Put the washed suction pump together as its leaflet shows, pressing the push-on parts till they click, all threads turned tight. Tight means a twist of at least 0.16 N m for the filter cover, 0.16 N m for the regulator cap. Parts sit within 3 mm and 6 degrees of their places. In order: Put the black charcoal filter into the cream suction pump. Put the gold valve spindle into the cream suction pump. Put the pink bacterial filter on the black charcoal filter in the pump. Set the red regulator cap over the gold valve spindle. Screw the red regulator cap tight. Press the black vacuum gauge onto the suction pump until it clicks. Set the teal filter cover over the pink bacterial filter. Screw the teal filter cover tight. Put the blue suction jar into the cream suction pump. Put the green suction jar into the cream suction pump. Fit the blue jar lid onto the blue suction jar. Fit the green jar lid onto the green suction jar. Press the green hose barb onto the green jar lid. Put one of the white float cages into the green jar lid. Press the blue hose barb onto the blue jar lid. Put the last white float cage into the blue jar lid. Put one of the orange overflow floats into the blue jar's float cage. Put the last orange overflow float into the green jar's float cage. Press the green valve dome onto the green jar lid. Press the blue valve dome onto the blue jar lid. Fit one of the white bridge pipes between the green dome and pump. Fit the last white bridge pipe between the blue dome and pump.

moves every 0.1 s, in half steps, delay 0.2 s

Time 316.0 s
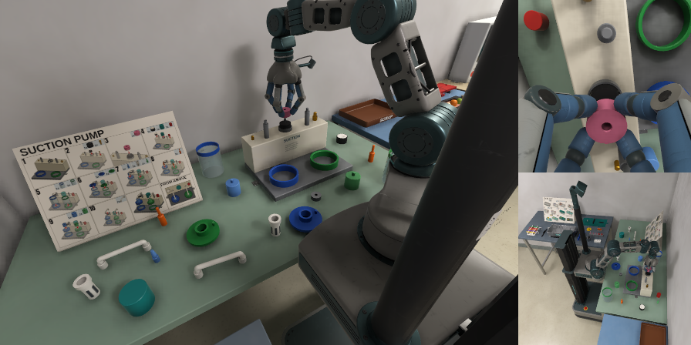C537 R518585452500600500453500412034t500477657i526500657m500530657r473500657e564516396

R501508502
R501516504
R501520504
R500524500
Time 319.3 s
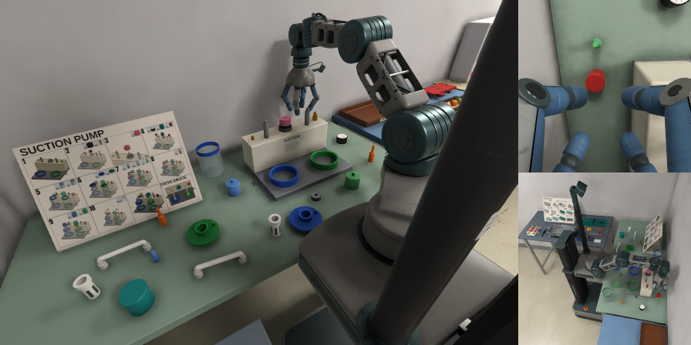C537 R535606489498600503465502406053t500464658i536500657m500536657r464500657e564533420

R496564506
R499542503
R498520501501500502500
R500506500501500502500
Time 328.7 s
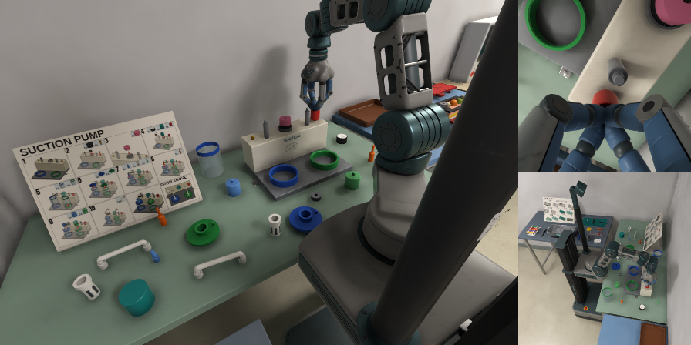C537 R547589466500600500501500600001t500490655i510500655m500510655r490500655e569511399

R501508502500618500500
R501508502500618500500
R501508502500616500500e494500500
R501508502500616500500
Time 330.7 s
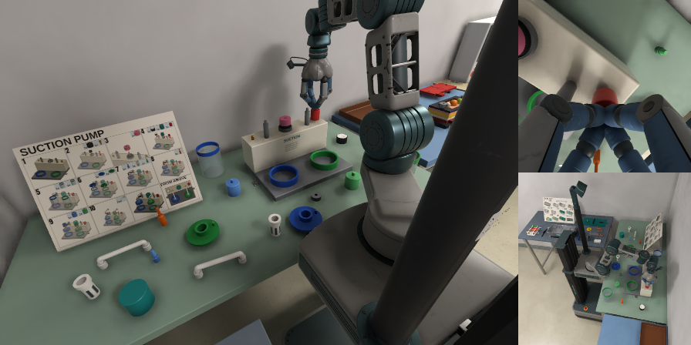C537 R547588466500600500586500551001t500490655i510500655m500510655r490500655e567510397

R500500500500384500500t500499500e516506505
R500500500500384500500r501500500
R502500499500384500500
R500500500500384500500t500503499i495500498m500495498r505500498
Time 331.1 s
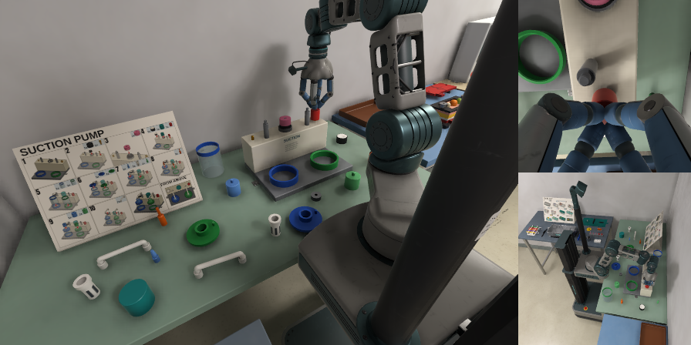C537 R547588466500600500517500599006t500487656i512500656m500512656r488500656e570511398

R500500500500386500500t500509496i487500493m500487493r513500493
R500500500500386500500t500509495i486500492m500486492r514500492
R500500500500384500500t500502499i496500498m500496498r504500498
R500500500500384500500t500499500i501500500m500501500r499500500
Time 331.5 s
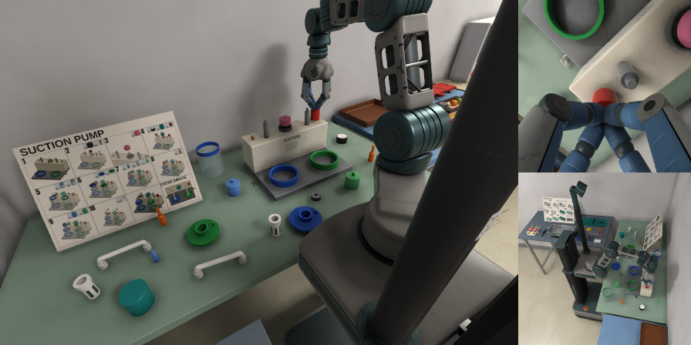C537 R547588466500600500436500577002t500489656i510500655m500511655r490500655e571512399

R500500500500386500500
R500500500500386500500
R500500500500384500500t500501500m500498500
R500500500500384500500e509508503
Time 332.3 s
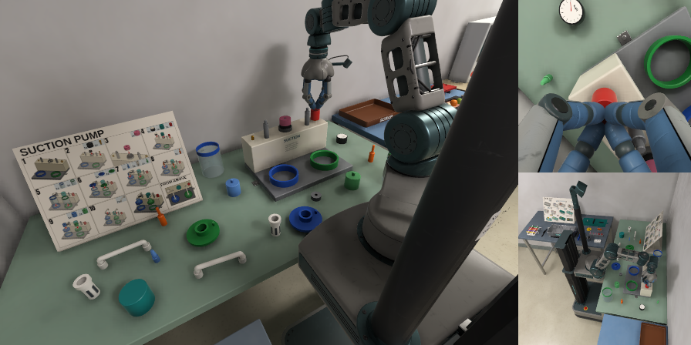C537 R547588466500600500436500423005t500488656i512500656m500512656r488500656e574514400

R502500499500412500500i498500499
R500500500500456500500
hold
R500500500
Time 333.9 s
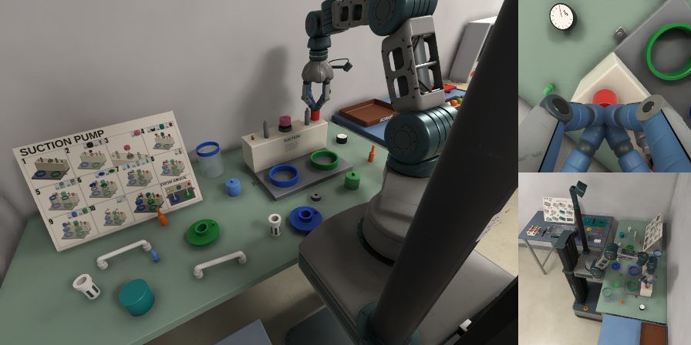C537 R547589466500600501401500483001t500490655i510500655m500510655r490500655e573514399

R500508500498618501500
R498508501497618499500
R498508501499618498500e496500501
R498508501500618500500e498498501
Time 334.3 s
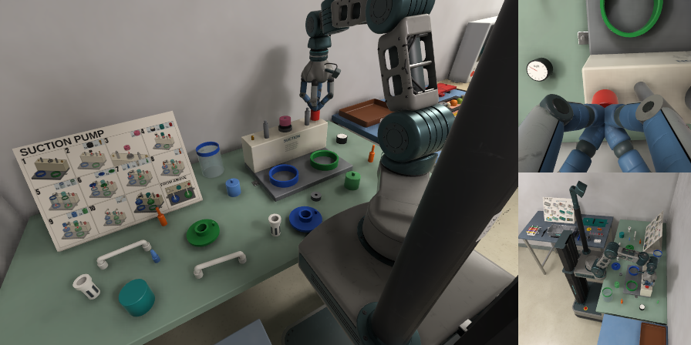C537 R547589466500600500417500555001t500490655i510500655m500510655r490500655e571513399

R500508500501616502500e496496499
R500508500498616501500
R498508501498618501500
R498508501500618500500
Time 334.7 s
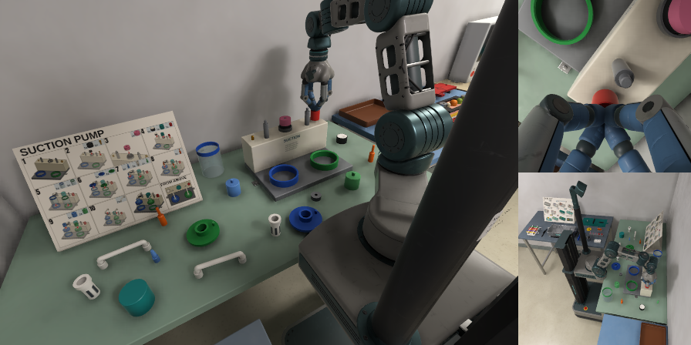C537 R547589466500600500488500599001t500490655i510500655m500510655r490500655e571512399

R498508501500616500500
R500508500500616500500
R500508500500618500500
R500508500500618500500e492500501
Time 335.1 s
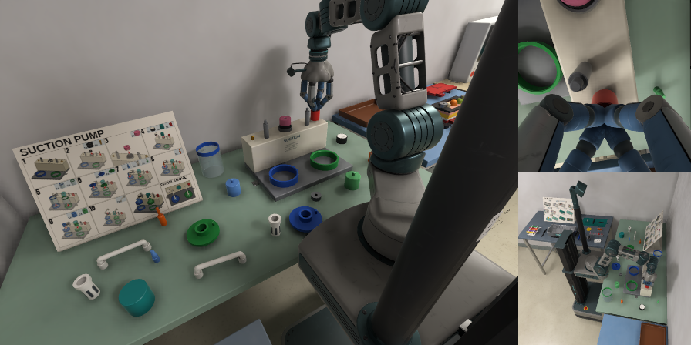C537 R547590466500600500568500573001t500490655i510500655m500510655r491500655e568511398

R500508500498618501500e494500502
R500508500498618501500e490498501
R500508500499618498500e487496498
R500508500499616498500
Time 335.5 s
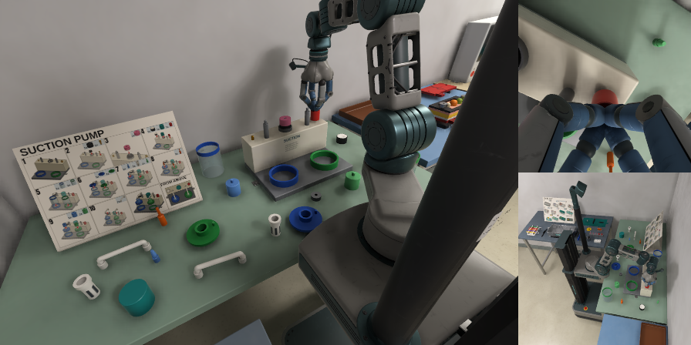C537 R547590466500600500600500494001t500490655i509500655m500510655r491500655e566510398

R500508500500616500500
R500502500500592500500
R500492500500546500500
R500488500500486500500
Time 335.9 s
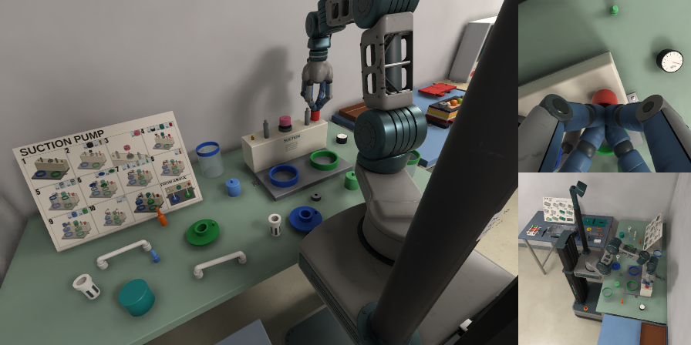C537 R547590466500600500563500422001t500490655i510500655m500510655r490500655e563510397

R500490500500430500500
R500498500500396500500
R500500500500386500500
R500500500500384500500
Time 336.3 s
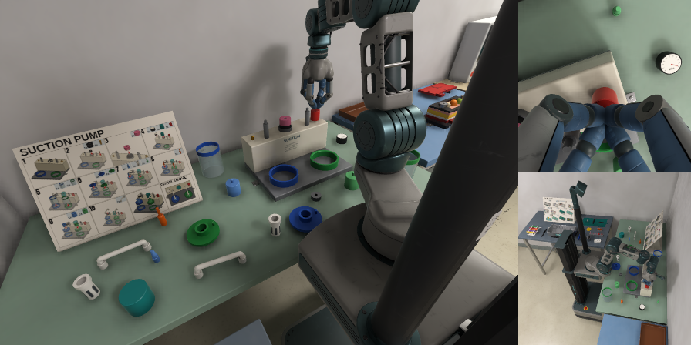C537 R547588466500600500590500457001t500490655i510500655m500510655r490500655e564510397

R500500500500384500500e518506505
R500500500500384500500
R502500499500384500500t500505498i491500495m500491495r509500495
R500500500500384500500t500499501i500500499m500500499r499500500
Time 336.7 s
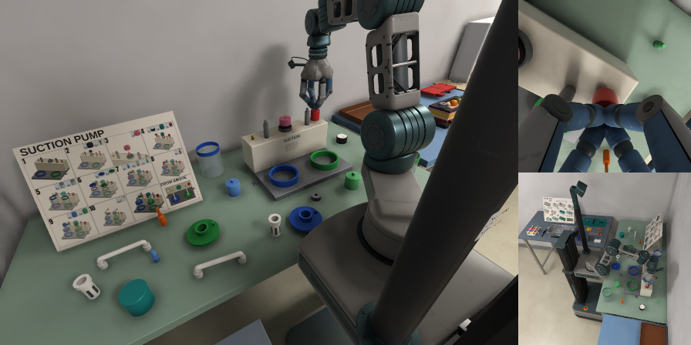C537 R547588466500600500591500541001t500490655i510500655m500510655r490500655e567511398

R498500501500386500500t500498501i501500500m500501500r499500500
R500500500498386501500t500497501i502500501m500502501r498500501
R500500500498384501500t500500499i499500500m500499500r501500500
R500500500500384500500t500503498i495500497m500495497r505500497
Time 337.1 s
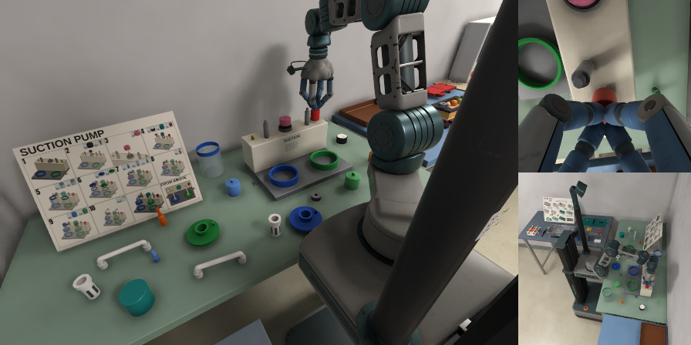C537 R547588466500600500517500599007t500487657i513500656m500513656r487500656e569511398

R500500500500384500500t500509495i486500492m500486492r513500492
R500500500500386500500i486500492m500486492r514500492
R500502500500386500500t500501499i496500498m500496498r504500498e514508504
R500500500500384500500t500498501i501500501m500501501r499500501
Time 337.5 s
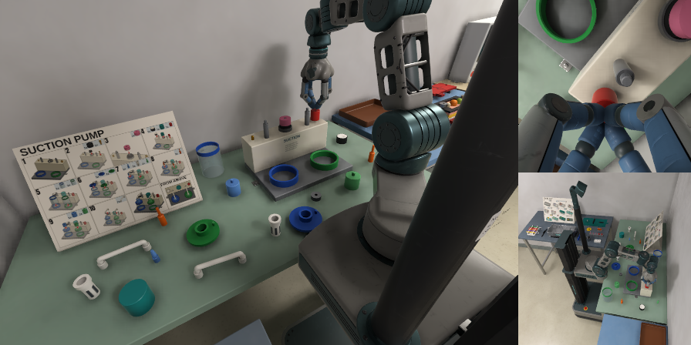C537 R547588466500600500436500577002t500489655i510500655m500511655r490500655e571512399

R502500499500384500500
R498500501500384500500
R500500500500384500500t500501500i499500499m500499499
R502500499500386500500t500506497i491500495m500491495r509500495
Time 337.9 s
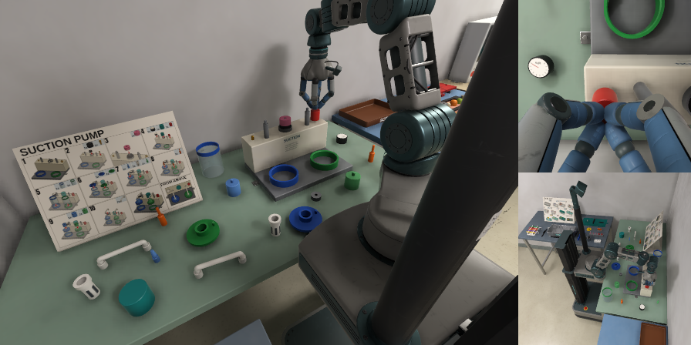C537 R547588466500600500401500511006t500487656i512500656m500513656r488500656e573513399

R500500500500386500500t500511494i483500490m500483490r517500490
R500500500500384500500i485500491m500485491r515500491
R500500500500384500500t500502499i495500497m500495497r505500497
R500500500500384500500t500498501i501500500m500501500r499500500
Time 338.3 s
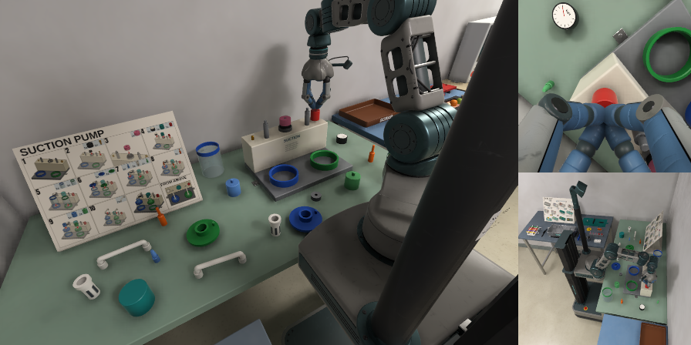C537 R547588466500600500428500431002t500489655i510500655m500511655r490500655e574514400

R500500500500384500500
R500500500500410500500
R500500500500458500500
Rt500503499i495500498m500495498r504500498
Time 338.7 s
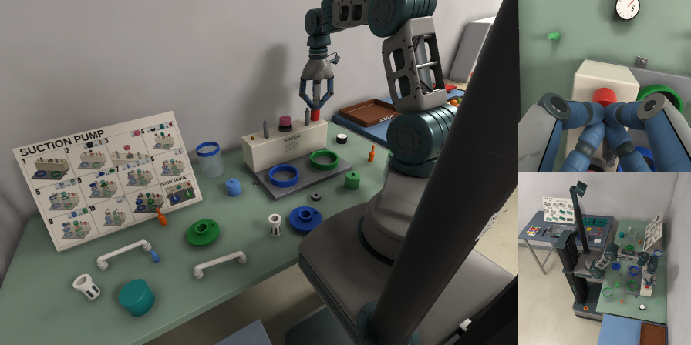C537 R547588466500600500502500400006t500487656i512500656m500513656r488500656e574515400

Rt500508496i487500493m500487493r513500493
Rt500509495i486500492m500486492r514500492
Rt500502499i497500498m500496498r504500498
R500504500t500499501i501500501m500500501r499500501
R500514500
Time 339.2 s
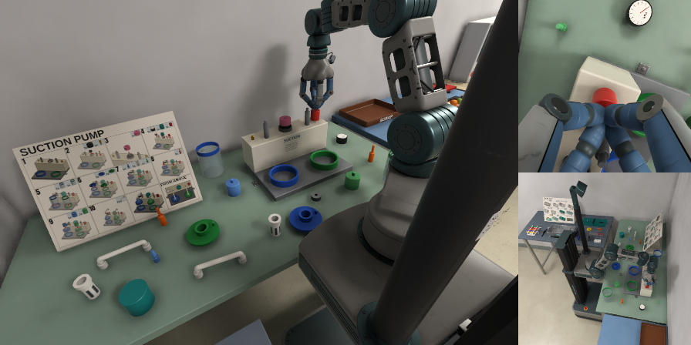C537 R547588466500600500503500400003t500489655i510500655m500511655r490500655e574515400

R500516500500524500500m500499500e505508503
R500510500500572500500i499500499r501500499
R500510500500604500500t500505497i491500495m500491495r509500495
R500510500500616500500t500511494i483500490m500483490r517500490
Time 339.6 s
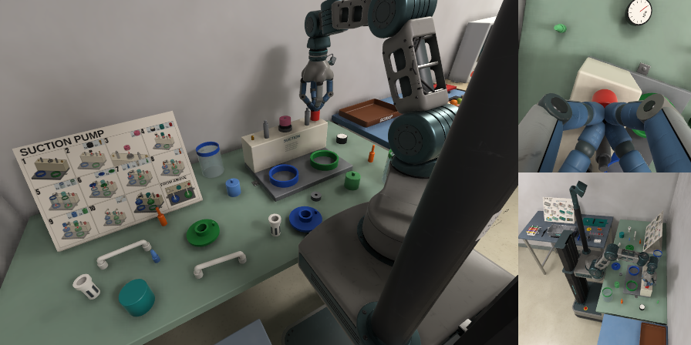C537 R547589466500600500489500401005t500487656i512500656m500512656r488500656e575515400

R500510500500618500500t500512494i481500489m500481489r518500489
R500508500498618501500t500511494
R500508500498618501500
R500508500498616501500
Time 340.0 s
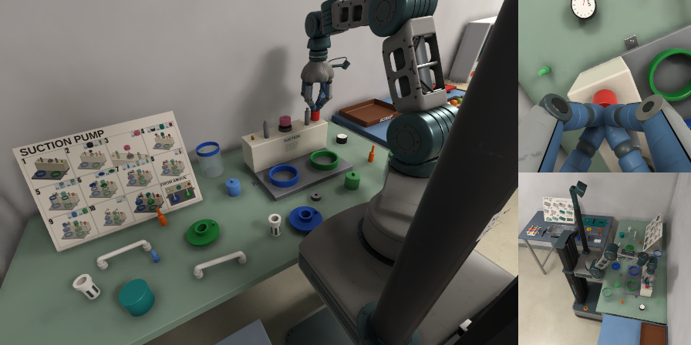C537 R547590466500600501418500443001t500490655i509500655m500510655r491500655e574514400

R500508500500616500500
R500508500499618498500e496500501
R500508500497618499500
R500508500498618501500
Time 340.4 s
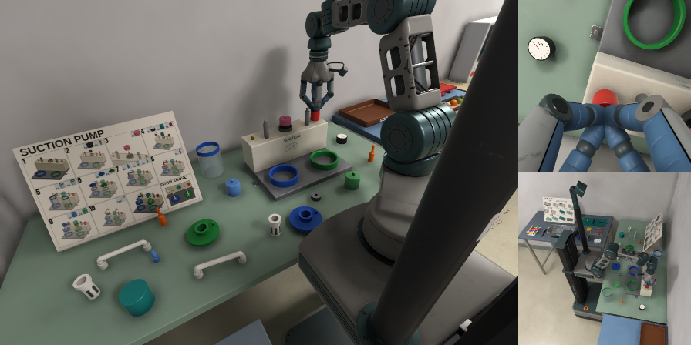C537 R547590466500600501403500526001t500490655i509500655m500510655r491500655e573513399

R500508500500618500500
R500508500500616500500
R500508500500616500500
R500508500500618500500
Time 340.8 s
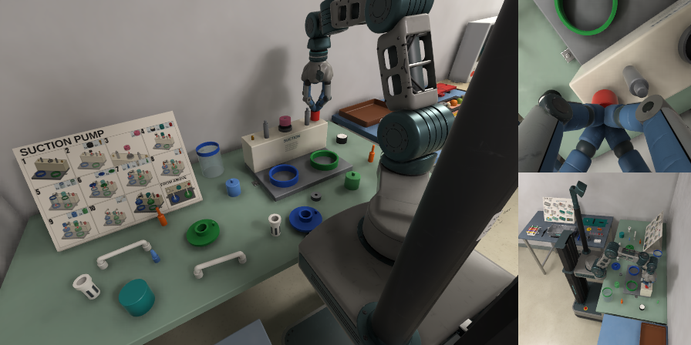C537 R547590466500600501458500591001t500490655i509500655m500510655r491500655e571512399

R500508500498618501500
R500508500498618501500
R500508500500618500500e494500502
R500508500500616500500
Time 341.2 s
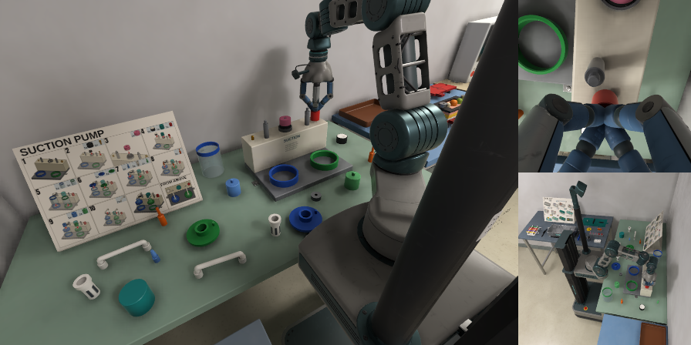C537 R547590466500600500542500591001t500490655i509500655m500510655r491500655e569511399

R500506500500616500500
R500506500498618501500
R500508500498618501500
R502508499500618500500
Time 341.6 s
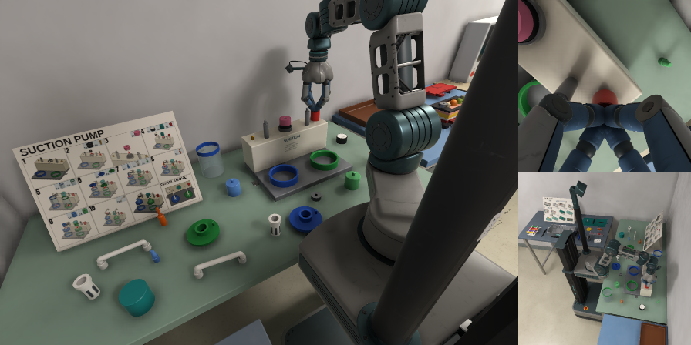C537 R547590466500600501596500527001t500490655i509500655m500510655r491500655e567511398

R502508499499618498500
R499508498497618499500e490500501
R499502498498590501500
R499492498500544500500
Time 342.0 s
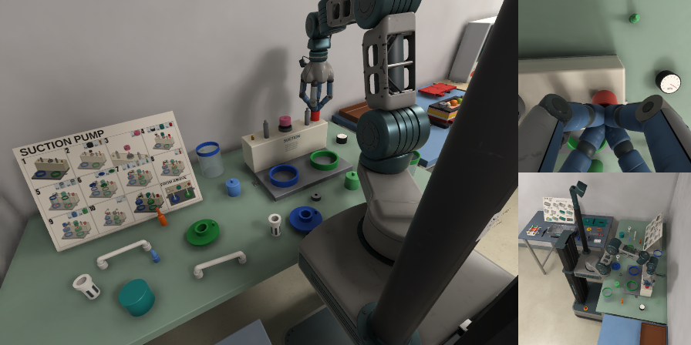C537 R547590466500600500582500443001t500490655i509500655m500510655r491500655e564510398

R499488498500488500500
R500490500500430500500m500482489
R503498501500396500500
R500500500500386500500
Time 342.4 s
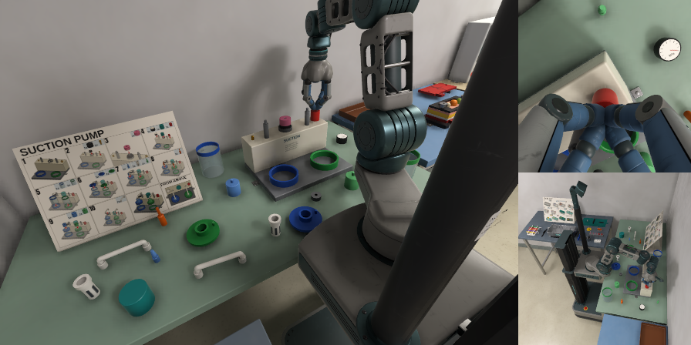C537 R547588466500600500573500431001t500490655i509500655m500510655r491500655e564510397

R498500501500384500500
R500500500500384500500
R500500500500384500500t500508496i486500492m500485492r514500492
R500500500500384500500t500502499i495500497m500495497r505500497e518506505
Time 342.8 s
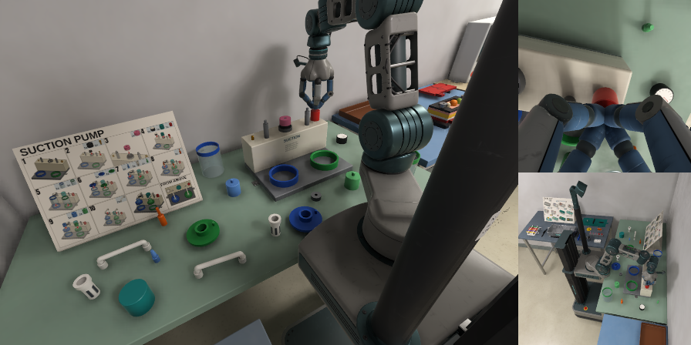C537 R547588466500600500600500510001t500490655i509500655m500510655r491500655e567510398

R500500500500384500500t500498501i501500500m500501500r499500500
R502500499498384501500r499500500
R500500500498386501500
R500500500500386500500
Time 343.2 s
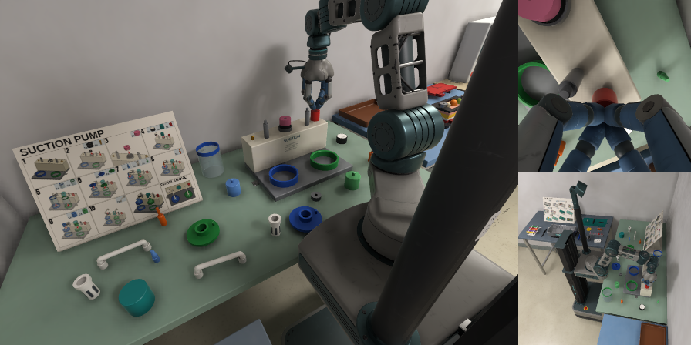C537 R547588466500600500557500582005t500487656i511500656m500512656r489500656e570511398

R500500500500384500500
R500500500500384500500t500501500
R500500500500384500500m500498500r502500500
R500500500500384500500t500504499i494500498m500494498r506500498
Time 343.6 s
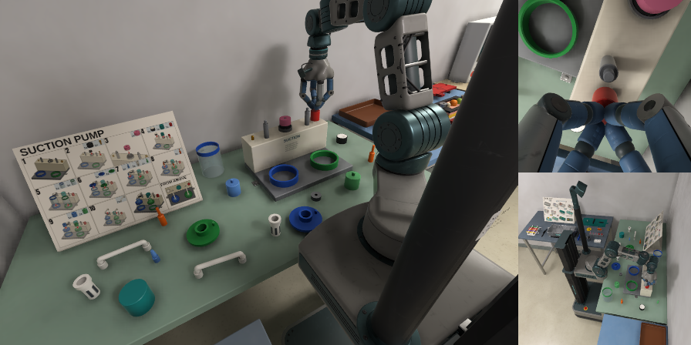C537 R547588466500600500473500596006t500487656i512500656m500513656r488500656e571512399

R500500500500386500500t500502499i498500499m500497499r502500499
R498500501500386500500
R500500500500384500500i498500499r502500499e511508503
R500500500500384500500
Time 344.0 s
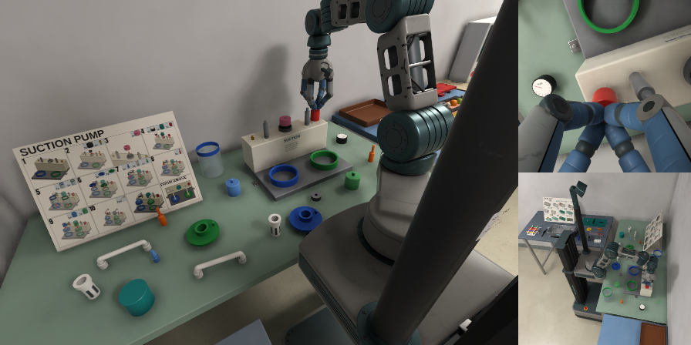C537 R547588466500600500409500542005t500488656i511500656m500512656r489500656e572513399

R502500499500386500500
R500500500500384500500
R500500500500384500500
R500500500500386500500
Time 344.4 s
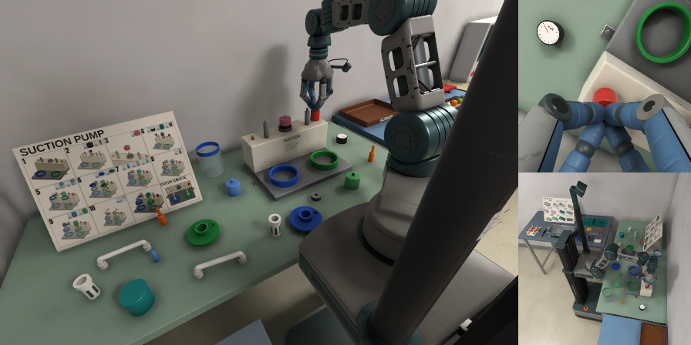C537 R547588466500600500415500448005t500488656i511500656m500512656r489500656e574514400

R500500500500384500500
R500500500500384500500
R500500500500410500500
R500500500500456500500
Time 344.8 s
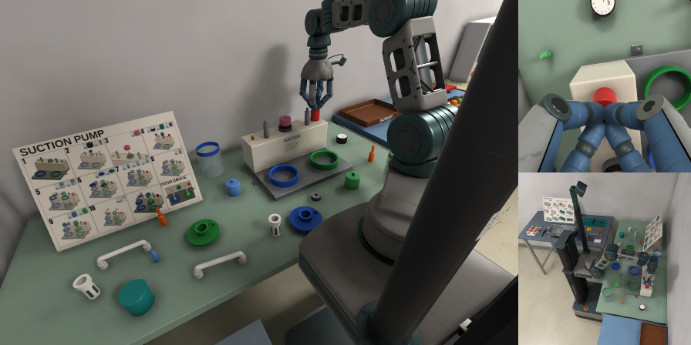C537 R547588466500600500474500403005t500488656i511500656m500512656r489500656e574515400

hold
hold
R500510500
R500518500500510500500
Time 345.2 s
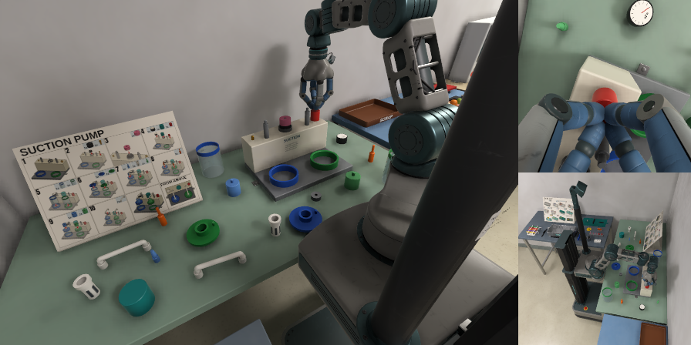C537 R547588466500600500504500400005t500488656i511500656m500512656r489500656e574515400

R500514500500550500500
R500510500500592500500t500503499i494500498m500494498r505500498e502502499
R500510500500612500500t500509496i486500493m500486493r513500493e502502499
R500510500500616500500t500513493i480500488m500480488r519500488
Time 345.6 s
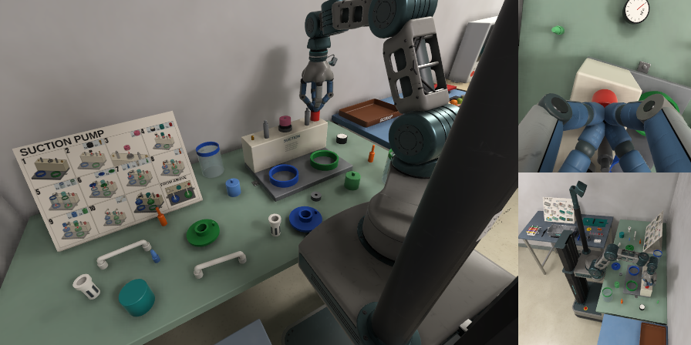C537 R547590466500600500479500402005t500488656i511500656m500512656r489500656e575515400

R498508501500618500500
R498508501500618500500
R500508500498616501500
R500508500498616501500
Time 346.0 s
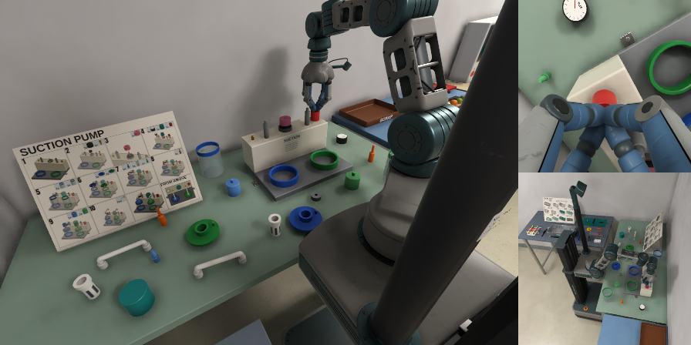C537 R547590466500600501412500452001t500490655i509500655m500510655r491500655e574514399

R500508500497618499500
R500508500499618498500e496500501
R500508500500618500500
R500508500500618500500
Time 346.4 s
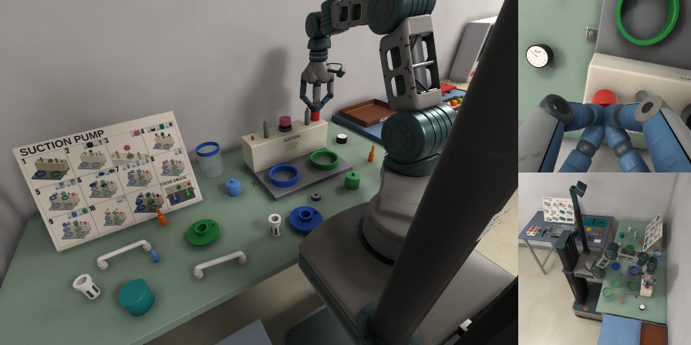C537 R547590466500600500411500546001t500490655i509500655m500510655r491500655e573513399

R498508501498616501500
R498508501500616500500
R501508502500618500500
R501508502500618500500
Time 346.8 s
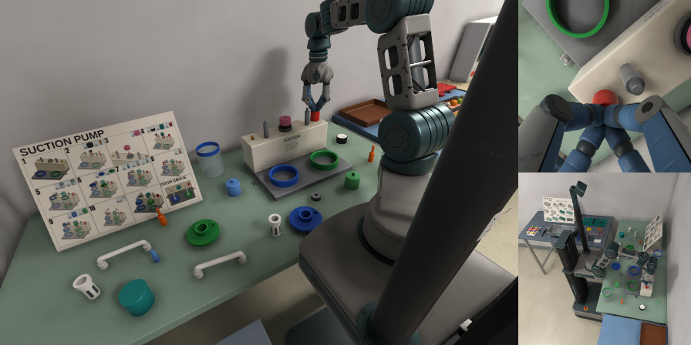C537 R547590466500600500467500594001t500490655i509500655m500510655r491500655e571512399

R501508502500618500500
R501508502500618500500
R501508502500618500500e496500501
R501508502500616500500
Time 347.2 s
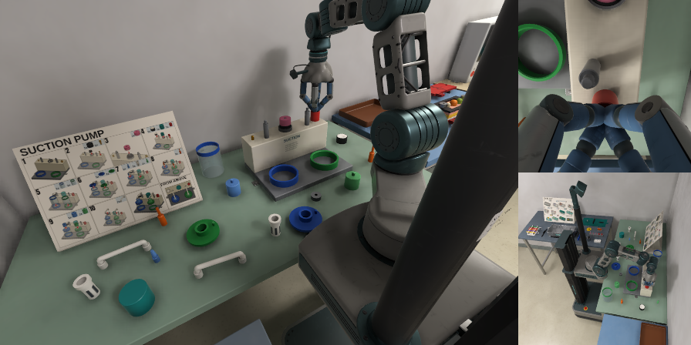C537 R547590466500600500551500586001t500490655i509500655m500510655r491500655e569511399

R501508502500616500500
R500508500500618500500
R500508500500618500500
R500508500500618500500
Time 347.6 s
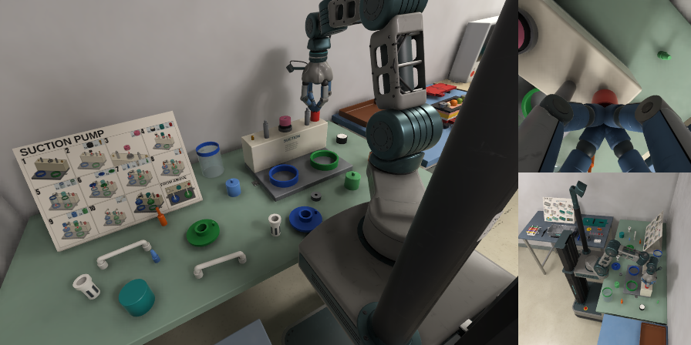C537 R547590466500600500599500516001t500490655i509500655m500510655r491500655e567511398

R500508500500618500500
R500508500500610500500
R500508500498568501500
R499508498497526499500
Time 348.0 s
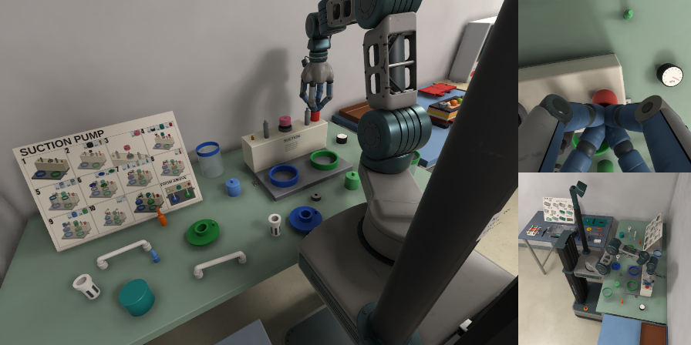C537 R547590466500600501570501429001t500490655i509500655m500510655r491500655e564510397

hold
hold
R499498498t500510494i483500489m500482489
R499490498500492500500t500503497i492500494m500491494r508500494
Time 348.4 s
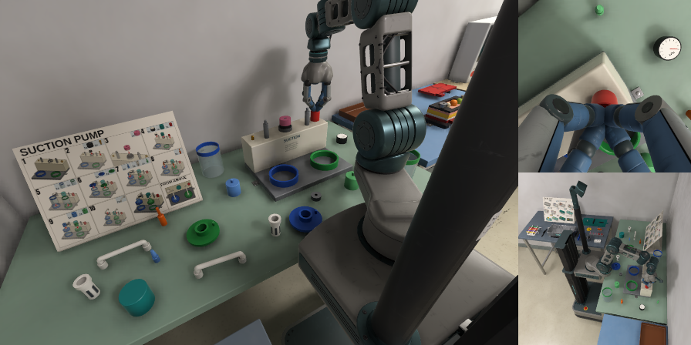C537 R547590466500600500561500421001t500490655i509500655m500510655r491500655e563510397

R500488500500456500500t500490501i508500500m500508500r492500500e515502500
R500492500500418500500t500481502i520500502m500519502r480500502
R503498501500400500500t500482503i520500503m500519503r480500503
R500500500500396500500t500489501m500514502
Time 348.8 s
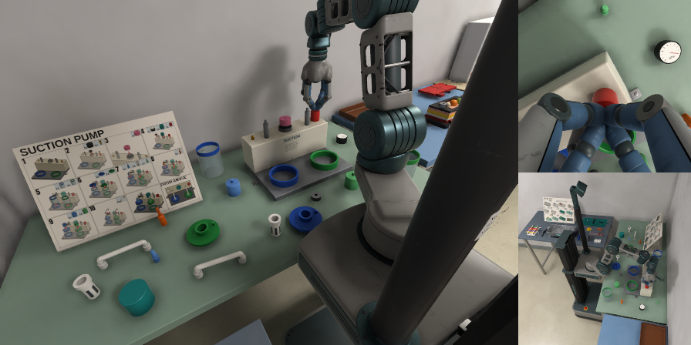C537 R547589466501600500578500437011t500484655i513500655m500514655r487500655e565510397

R497500499498394501500
R500500500498402501500t500499500m500502500
R501502502500440500500
R500504500
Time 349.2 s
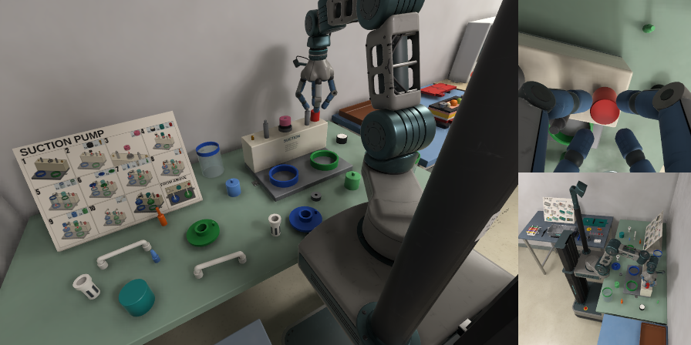C537 R547589466500600500600500510042t500469657i530500658m500531658r469500658e567511398

R500508500500498500500
R500512500
R500520500
R500524500
